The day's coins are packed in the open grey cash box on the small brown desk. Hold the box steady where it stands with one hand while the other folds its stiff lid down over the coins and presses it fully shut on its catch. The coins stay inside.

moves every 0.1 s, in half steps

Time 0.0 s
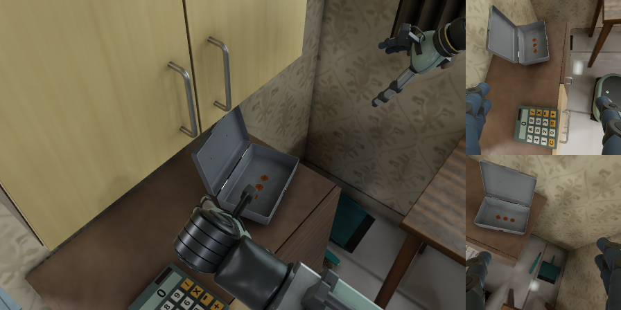C548 R579644445450576542529469591126t500425646i512574647m488574647e616609398 L496658354512581557579528445126t500575645i512426647m488426647e509617307

R500498500 L500498500
Lt500502499i500498499m500498499
Lt500510494i500490495m500490495
Lt500519488i500480489m500480489
Lt500522483i500476484m500476484
Lt500517486i500481487m500481487
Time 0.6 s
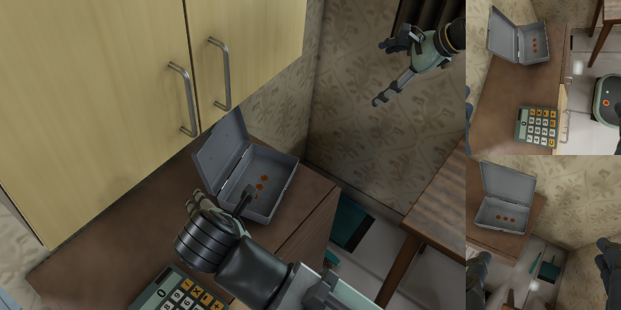C548 R579644445450576542529469591126t500425646i512574647m488574647e616609398 L496658354512581557579528445126t500595632i512405634m488405634e509617307

Lt500510491
Li500496496m500496496
hold
Rt500501500i500499500m500499500
R486508501503496499500t500512500i500488500m500488500 L499510509501500498500
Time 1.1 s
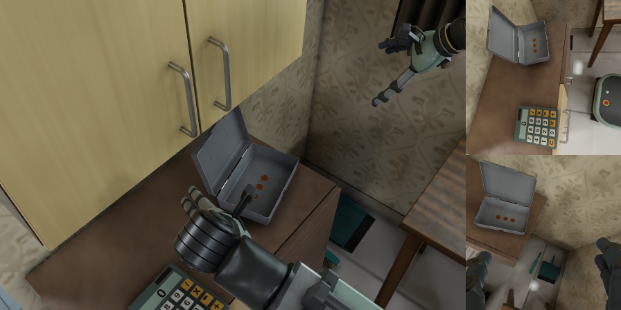C548 R579644445450576542529469591126t500426646i512572647m488572647e616609398 L496658354512581557579528445126t500602626i512400630m488400630e509617307

R466520503507488497500 L499528521506498494500
R437536504513478494500t500510499i500490499m500490499 L498554538509498489500
R414550507520470491500t500507499i500490499m500490499 L497572552511496486500
R398558506522464490500t500506500i500489500m500489500 L494584560512496484500
R391562507523462488500t500506500i500488500m500488500 L494590564515496483500
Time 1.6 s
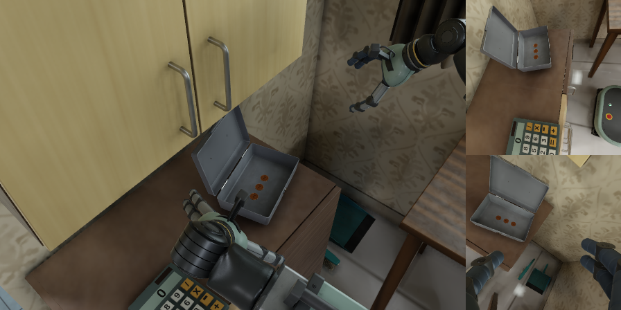C548 R564653446446574541510457590094t500442646i512553647m488553647e607616399 L495671364517575563582524448126t500602626i512400630m488400630e506628311

R391562507525462489500t500506500i500488500m500488500 L494592564516498482500
R389562506525464489500t500507500i500495500m500495500 L494592564516498482500
R391562507525464489500t500508500i500495500m500495500 L494590564513496482500
R389560506525464489500t500509500 L495590562513496482500
R391560507527464490500t500501500i500496500m500496500 L495590562513496482500
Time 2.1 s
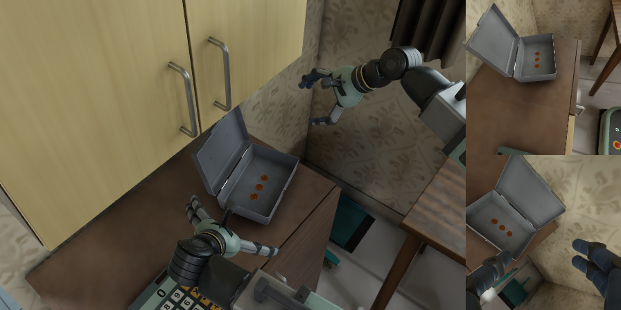C548 R539667447441571539482442579073t500453646i512543647m488543647e590627402 L494691378526565571586518452126t500602626i512400630m488400630e499648320

R391558507527464490500t500512500i500487499m500487499 L495590562513498482500
R393558508527464490500t500503500i500499500m500499500 L494590564513498482500
R394556509527464490500t500505500i500498500m500498500 L494590564512498479500
R396554510527464490500t500498499i500506500m500506500 L496590565512498479500
R398552511528466491500t500498500i500504500m500504500 L498590564512498479500
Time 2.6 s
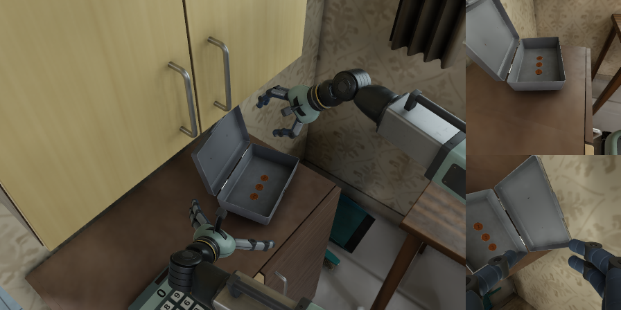C548 R516680449436568536458430558065t500458645i512540646m488540646e573639407 L493711393534553578589510455126t500602626i512400630m488400630e492670329

R397550512528466491500 L500590566512500479500
R400550515528466491500 L502588567512500479500
R410542514526468492500 L502580562511500481500
R427534512523474493500 L505568554510500483500
R451522508516482496500 L503546537507498488500
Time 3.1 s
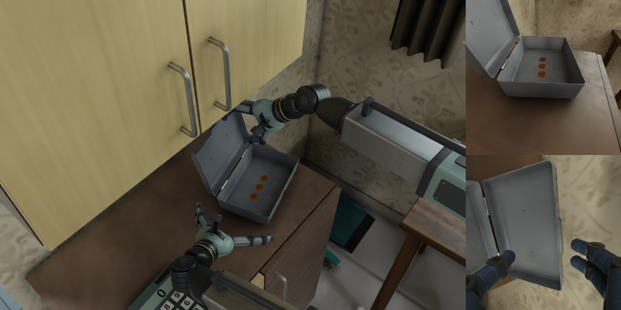C548 R496689452432565534444424532069t500456646i512542646m488542646e556648412 L493728406541541582589501455126t500602626i512400630m488400630e487692340

R474510505 L503524518
L501506505
hold
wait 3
R503496499 L500496500
hold
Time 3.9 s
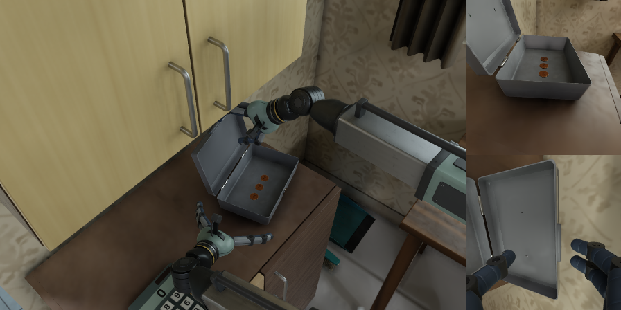C548 R494690452431564534443423529069t500456646i512542646m488542646e553650413 L494730408541539582590500456126t500602626i512400630m488400630e486696342

hold
hold
R488502504 L510514515
R475508511 L518532532
R464516518 L526540546
R460522520 L525536548
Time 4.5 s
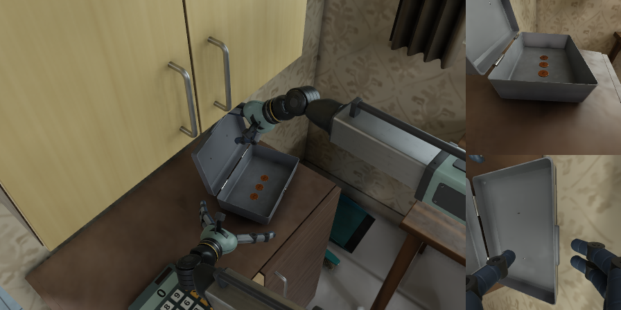C548 R491691453431564534443423529069t500456646i512542646m488542646e550651415 L496734412541540582590500456126t500602626i512400630m488400630e488700346

R463524519 L523524547
R466524517 L522516541
R473526514 L519510537
R478528510 L516506531t500494505i500507504m500507504
R487530506 Lt500488510i500513508m500513508
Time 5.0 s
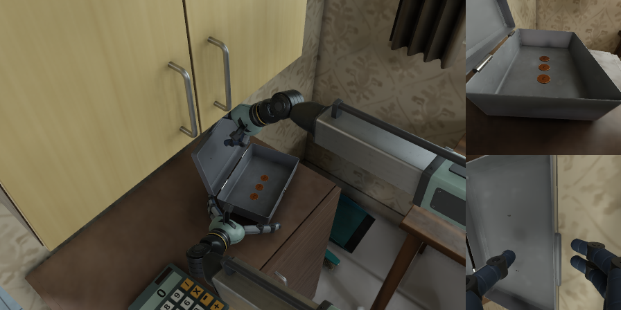C548 R484697457431564534443423529069t500456646i512542646m488542646e543656419 L500738421541540582590500456126t500601627i512401631m488401631e491703354

R493530503 L505500508t500488510i500513509m500513509
R500528500 L501498498t500488510i500512508m500512508
R500526500 L500498496t500488508i500501500m500513508
R500516500 Lt500486508m500512507
Lt500496502i500507504m500501501
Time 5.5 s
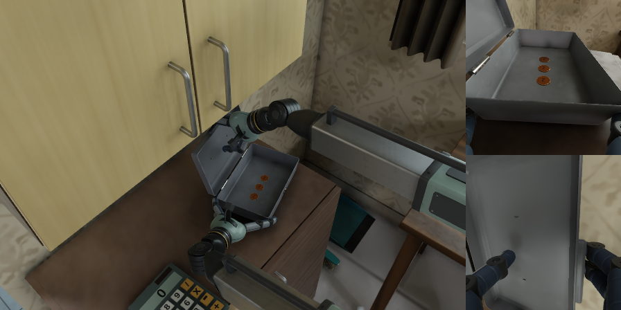C548 R483704458431564534443423529069t500456646i512542646m488542646e543661419 L501738422541539582590500456126t500585640i512410637m488417642e492703355

R501500498 Lt500496502i500511507m500504502
Lt500496502i500512507m500506502
L500500500t500494503m500507502
R504498498 Lt500493503
R520494491 Lt500492504i500511505
R536492482 Lt500491505i500512506m500506503
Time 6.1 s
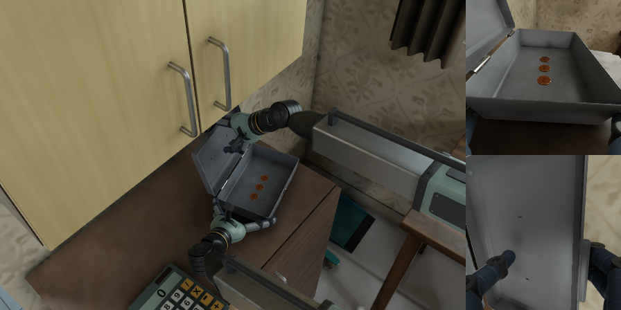C548 R484704457431564534443423529069t500456646i512542646m488542646e543662419 L500739422540539583590500456126t500585639i512413639m488418641e492704355

R557486471 L501498498500502500500
R570482465499500497500 Lt500489505i500512506m500508503
R583484459496500491500 Lt500488505i500513506
R592488455493500484500 Lt500488505i500514507m500509504
R598490449491500480500i500497500m500497500 Lt500488505i500515507m500510504
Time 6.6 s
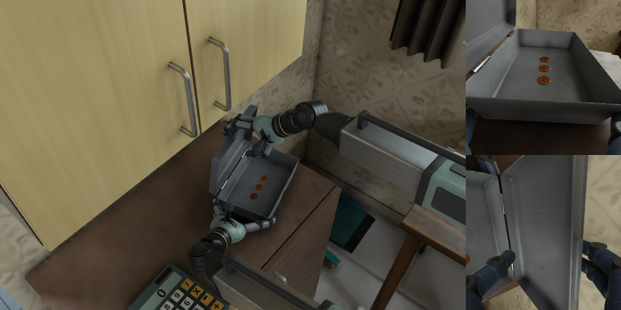C548 R501701449435569533439427530071t500456646i512544646m488544646e556657411 L501739421541539582590500456126t500584640i512413639m488419642e491704355

R598494449487500478500
R590514456487500476500
R577540462486500473500i500500501m500500501
R554566472488500474500i500501500m500501500
R537578481490500478500
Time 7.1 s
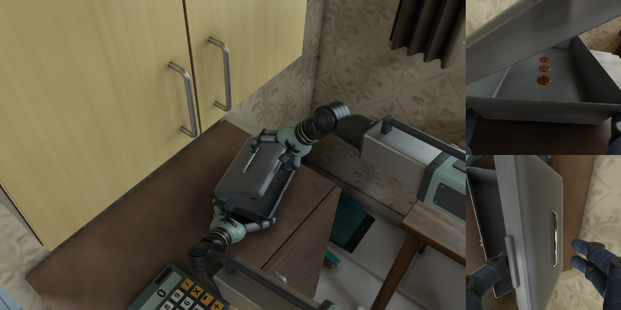C548 R518708440448582526427442536071t500455646i512543647m488543647e566655406 L501739421541539583590500456126t500584640i512413639m488419642e491704355

R523574488492500486500
R520566491t500502500
R520548491498500496500
R523536488
R524524487t500502499
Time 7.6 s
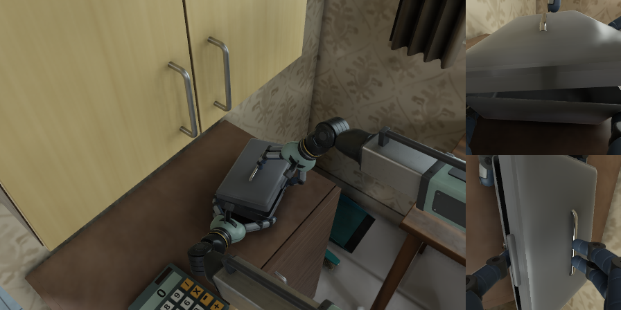C548 R523721438453585524424447538070t500456646i512543646m488543646e567664405 L501739421541539583590500456126t500584640i512414639m488419642e492704355

R525520485t500502499
R521518489 Lt500489505i500516507m500511505
R517522491
R512526496
R507524497t500499500
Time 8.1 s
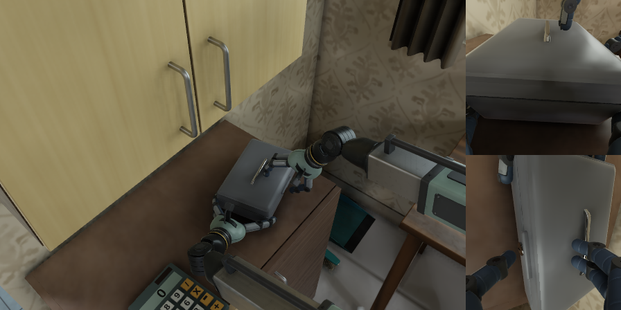C548 R527726436453585524424447538069t500457645i512543646m488543646e571668403 L500739421540539583590500456126t500584640i512414639m488419642e491704355

R504516498
hold
Ri500499500m500499500
hold
Ri500497501m500497501
R500500500 Lt500492504i500511505m500508503
R501488498i500496501m500496501 Lt500497501i500504502m500503501
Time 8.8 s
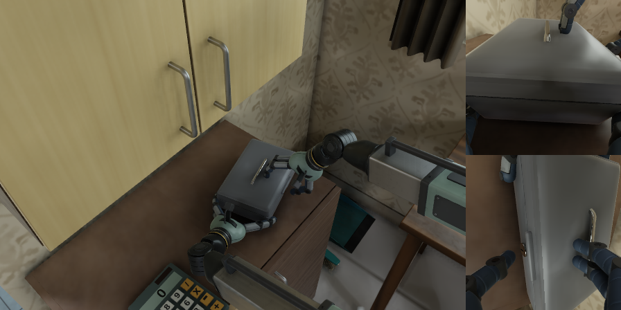C548 R527727436452584524424447538071t500457645i512544647m488544647e572670403 L500739421540539583590500456126t500584640i512414639m488419642e491704355

R501474498t500493500i500503500m500503500 Lt500501499i500499499m500499499
R504454498t500487501i500511500m500511500 Lt500503498i500497498m500497498
R505438496 L499498497t500505496i500496497m500495497
R511430493 L494494487t500517487i500485491m500480487
R514430492 L486488473t500515488i500485490
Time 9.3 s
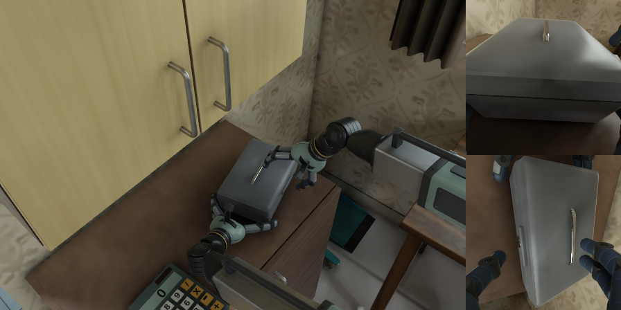C548 R528717435453585524424447538093t500444646i512554647m488554647e573662402 L500738420541539582590500456126t500596631i512401632m488405634e491704354

R520432491 L477476456i500491494m500488492
R521434489 L473464444i500499499
R524438487 L471450440
R524446487 L474440447
R521456489 L480438460
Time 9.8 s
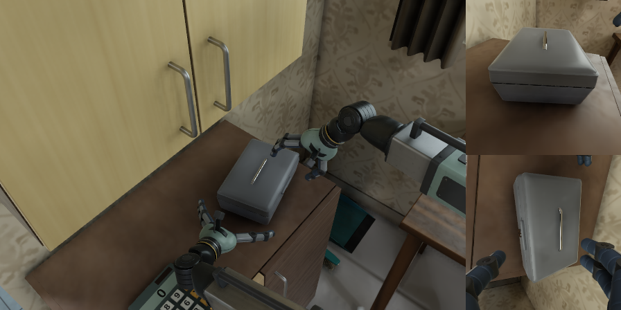C548 R533704433453585524424447538094t500444646i512554647m488554647e577651399 L495729409541539582590500455126t500602626i512398629m488398629e487697345

R516468493 L486446473
R509480496 L492464486
hold
hold
L500498500
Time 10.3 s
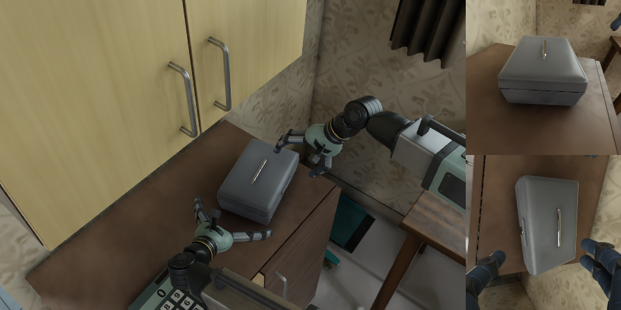C548 R535700432453585524424447538094t500444646i512554647m488554647e579648398 L493724406541539582590500455126t500602626i512398629m488398629e486690341

hold
hold
hold
hold
hold
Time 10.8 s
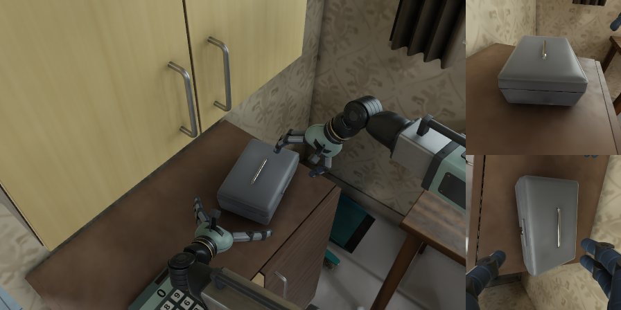C548 R534700432453585524424447538094t500444646i512554647m488554647e579648398 L493724406541539582590500455126t500602626i512398629m488398629e486690341

done
